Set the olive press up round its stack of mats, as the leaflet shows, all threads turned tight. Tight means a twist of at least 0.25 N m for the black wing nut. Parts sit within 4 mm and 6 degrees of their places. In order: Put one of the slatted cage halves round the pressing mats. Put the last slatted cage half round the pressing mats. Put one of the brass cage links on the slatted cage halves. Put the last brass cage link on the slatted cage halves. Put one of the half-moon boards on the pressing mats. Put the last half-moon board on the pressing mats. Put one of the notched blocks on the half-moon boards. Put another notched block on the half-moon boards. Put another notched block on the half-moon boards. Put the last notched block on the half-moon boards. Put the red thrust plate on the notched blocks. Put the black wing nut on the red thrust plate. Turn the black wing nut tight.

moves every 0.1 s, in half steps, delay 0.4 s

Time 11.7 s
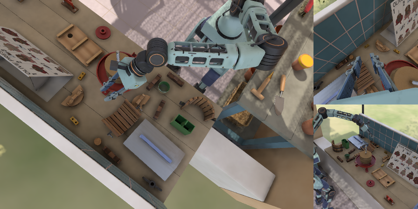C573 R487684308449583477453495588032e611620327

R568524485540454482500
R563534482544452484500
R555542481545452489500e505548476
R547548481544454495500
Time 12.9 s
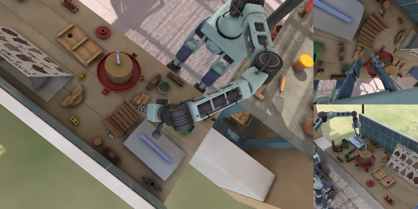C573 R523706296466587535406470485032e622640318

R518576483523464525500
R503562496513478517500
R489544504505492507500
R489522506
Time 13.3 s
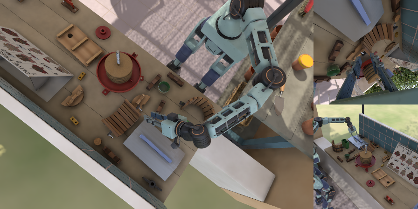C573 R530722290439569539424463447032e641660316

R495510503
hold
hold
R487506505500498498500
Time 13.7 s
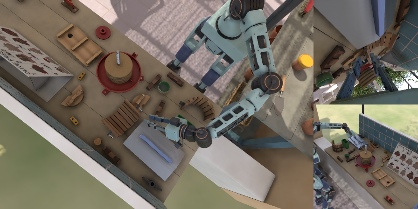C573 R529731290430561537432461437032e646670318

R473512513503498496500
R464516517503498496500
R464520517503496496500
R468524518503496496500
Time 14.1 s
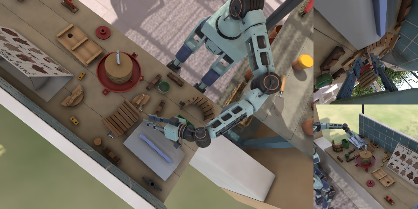C573 R528732291430562537433461437032e645670318

R470526516503498496500
R473524515
R475520511e482516500
R487512505e493516503
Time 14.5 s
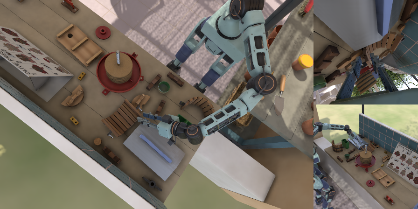C573 R521736295431563537433465435032e639671317

R495504503e500506502
hold
hold
R500500500500500500468
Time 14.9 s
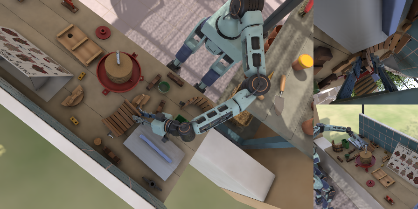C573 R516741297432563537433466434032e636673317

hold
hold
hold
hold
R502504498
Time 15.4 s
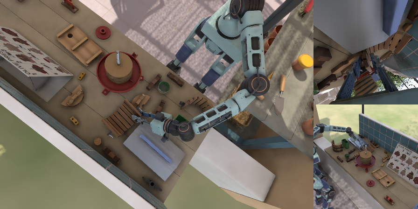C573 R516741297432563537433466434032e635674317

R502502498
R500492498
R498482498
R493474496495502495500
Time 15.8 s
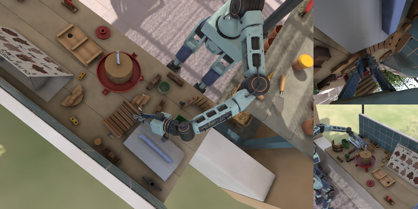C573 R516740298432563537433465435014e635674317

R489472492489508492500
R486472489484512489500
R482474488480512486500
R478474487476512485500
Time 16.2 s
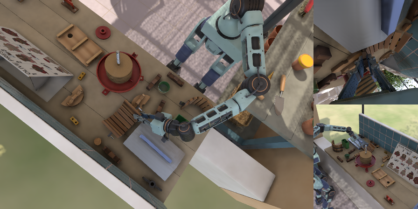C573 R516739297432564537432467434013e635672317

R478476487476514485500
R478476487476514485500
R478476487476514487500
R478476489476514487500
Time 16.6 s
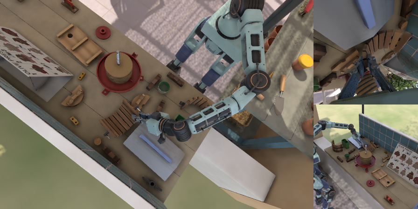C573 R513734295442574535425467443013e627662316

R476478489476512487500
R475480491476512487500
R475482493476514489500
R479484494476514489500
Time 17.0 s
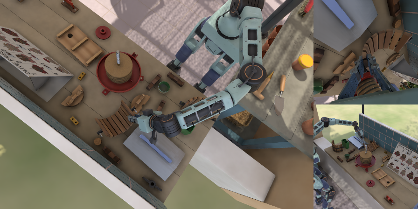C573 R507729293457587525414469459013e612650318

R479484494473514491500
R479484494473514491500e464478517
R478486496473514491500e464482517
R478488496473514491500e464482515
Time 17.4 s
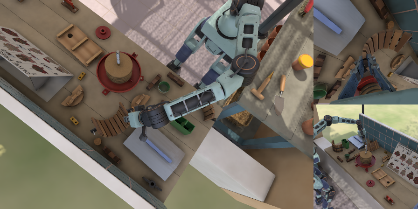C573 R502725291468594512408472474013e601643322

R480490498473514492500e470476516
R482492496473514494500e474476515
R484494499473514494500
R484494501473514494500
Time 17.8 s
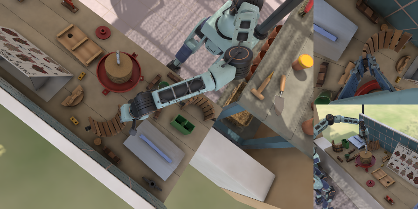C573 R497723290477597496403477489013e593638326

R487498502475514493500
R487498502473514494500
R489500502472514496500
R491502504472514496500
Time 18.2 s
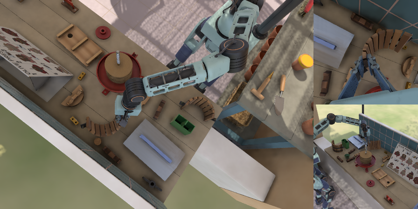C573 R494722289481596480402481501013e589634329

R495504505474514497500
R499506506474514497500
R501506506472514496500
R501506506476512499500e487488512
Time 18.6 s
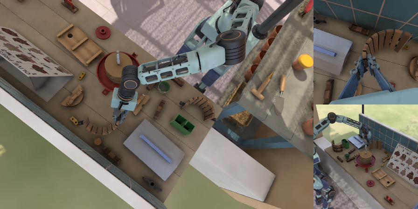C573 R491722289483590460402488516013e584628334

R501508506480512500500
R502506502484508499500
R502502502488506500500
hold
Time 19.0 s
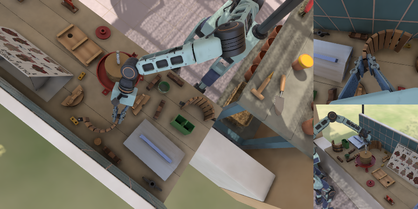C573 R491724290480581444404496528013e581624338

R502498500
hold
hold
hold
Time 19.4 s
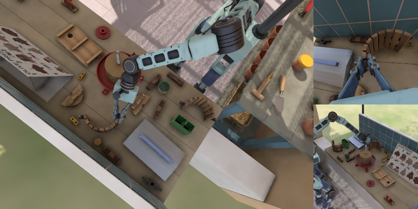C573 R491726291477574437406500534013e580624339

R500502500498500500500
R498506502
R498506502498500500500
R498504502498500500500
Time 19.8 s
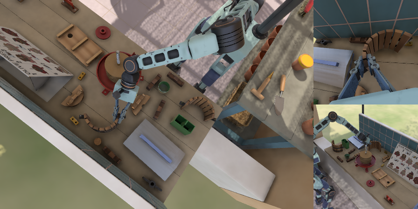C573 R491726291477575437406500534013e580624339

R498504502498500500500
R498506502498500500500
R500508500
R500508500500500500500
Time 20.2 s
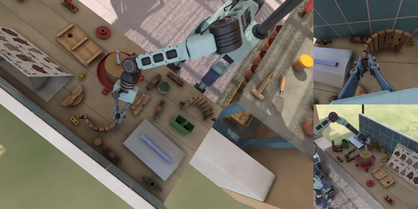C573 R491727291479574437406502534013e578625340

R500508500
R500506500
R502508500
R502510500
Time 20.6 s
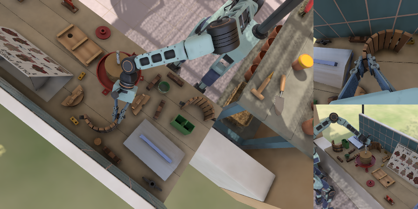C573 R491729291479574436406503534013e577627340

R500498500
hold
hold
hold
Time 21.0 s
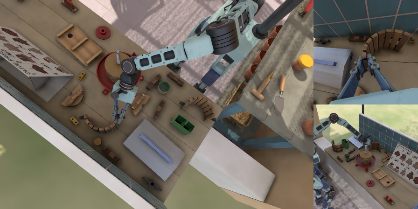C573 R490730291479574436406502534013e577627340

hold
hold
R500500500500500500529
hold
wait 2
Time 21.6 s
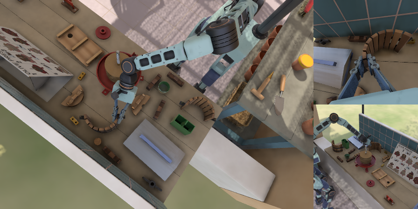C573 R490730291479574436406502534013e577627340

hold
hold
R502498502
R505484513
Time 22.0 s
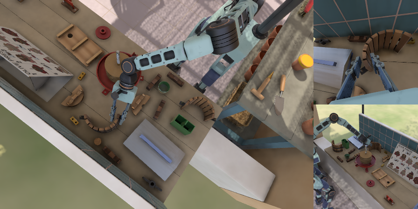C573 R490730291479574436406502534040e577627340

R509466526500502500500
R512452529498516500500
R514446521498532500500
R515456497498546502500e575448484
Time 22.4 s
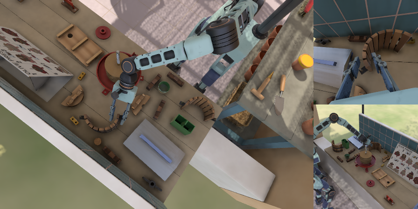C573 R491729292479574436406502534043e577625340

R511466476498554502500e585464474
R507476465500560502500
R501480465499558504500
R497484473499546504500
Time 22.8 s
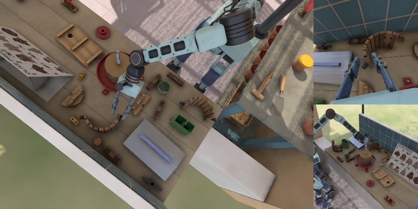C573 R494718296465573441415503553043e587613340

R496490481500532502500
R495492487500526500500
R495494487500524500500
R493490482500528502500
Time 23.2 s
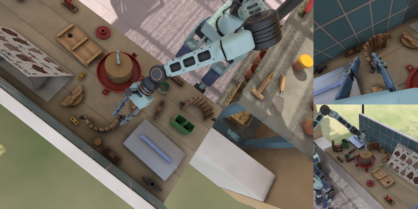C573 R494714290445571457440502580043e599610336

R491480474499540504500
R492476468499550504500
R495496466502548502500
R489512473502540502500
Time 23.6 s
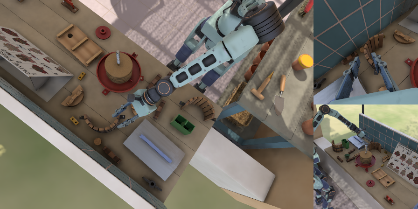C573 R493712286436571471460501592043e594606343

R482526488502522500500
R480528496500508500500
R486518499
hold
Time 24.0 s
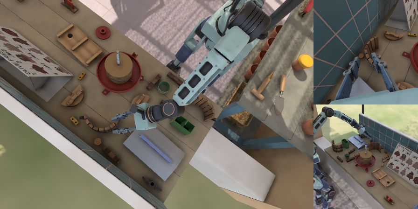C573 R490710279428569495493500600043e588614340

R500498500
hold
R496502501
R480514498
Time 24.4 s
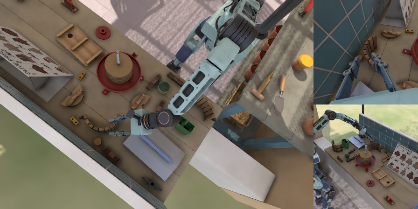C573 R488714278428569498497500600043e585619338

R464528499
R453542499500498500500
R452542496
R458536496
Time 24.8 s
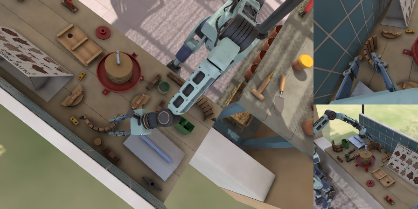C573 R486715278427569497497500600043e584621338

R470528498
R484514499
R496504501
hold
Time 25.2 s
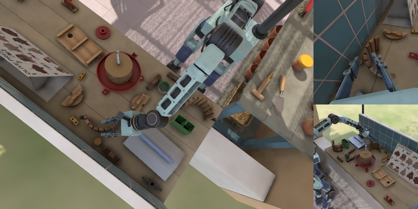C573 R477723278428569497496500600043e579629337

hold
R500500500500500500460
R500500500500500500460
R500500500500500500460
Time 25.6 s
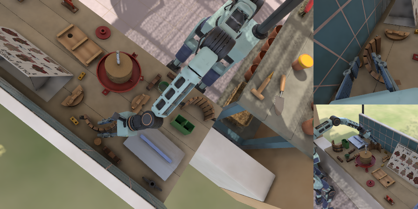C573 R474726278428569497496500600043e576634337

R498500500500500500465
hold
R500500500
hold
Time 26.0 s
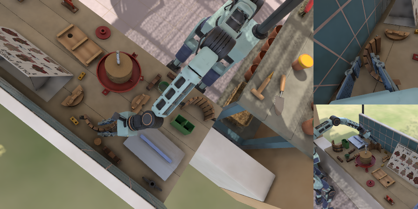C573 R474725278428569497496500600022e576634337

hold
R500494500
R500474502
R498448512500504500500
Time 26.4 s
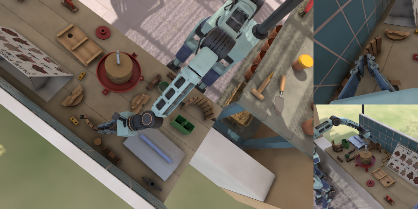C573 R474725278427569497496500600011e576634337

R494428542500518500500
R490424571500532500500
R485424593502544500500
R485426605502552500500
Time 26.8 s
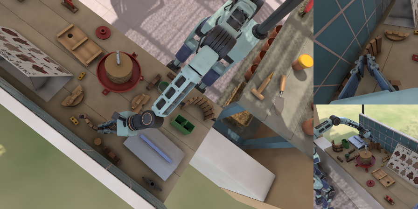C573 R474720279428569497497501600011e576631339

R490436612502556500500
R495446615502554500500
R502460621502548500500
R508480622502538500500e502464523
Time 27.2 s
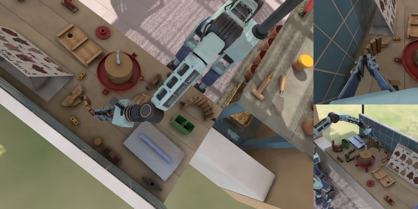C573 R471704297430569519527500596011e576623343

R519510608502522500500
R525532580
R522538553502502500500
R518532530
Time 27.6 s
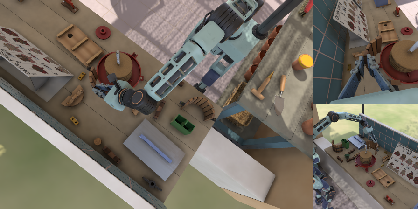C573 R472696323441569542558500581011e575617348

R510518510
hold
hold
hold
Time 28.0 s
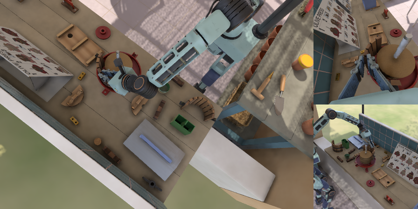C573 R476704336442569544561500580011e577611350

hold
R504500503
R505502505
R505502507500498500500
R505502507
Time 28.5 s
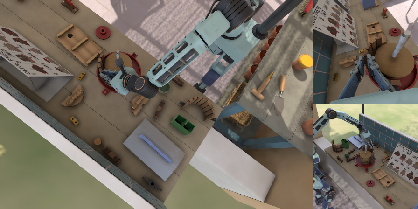C573 R477704336442569544561500579011e577611350

R507502506
R507502506
R505502505502498500500
R505502505
